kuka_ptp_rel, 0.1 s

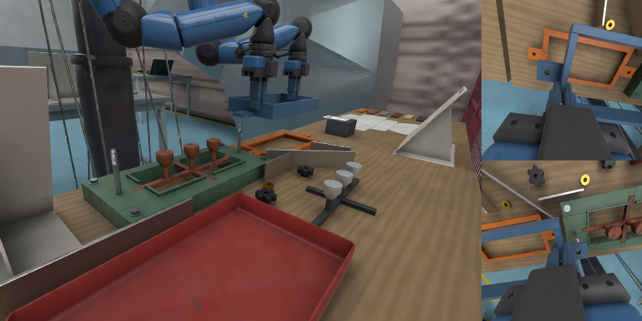R joints -48 20 86 0 -106 53, 396 140 180, -1 0 -100, -9 -100 0, 10. L joints 36 2 110 0 -112 -41, 374 429 181, 0 0 -100, -9 -100 0, 10. Torso joints 816. Base. Camera 754 -464 279, -52 78 -36, 82 57 5

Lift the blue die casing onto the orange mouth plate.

R: PTP_REL {A1 -0.87, A2 1.70, A3 -4.85, A4 0.03, A5 3.18, A6 0.90}
R: GRIP(0.0)
L: PTP_REL {A1 1.50, A2 0.97, A3 -3.39, A4 -0.03, A5 2.45, A6 -1.52}
L: GRIP(0.0)
